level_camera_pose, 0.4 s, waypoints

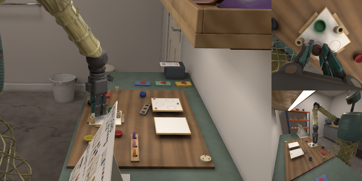R -147 602 1249, 0 100 0, 51 0 -86, 29. Base. Camera 660, 1 38 93, 100 -2 0
R463651562500600500551500414029 B500500500

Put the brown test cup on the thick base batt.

R463654562500600500552500414042
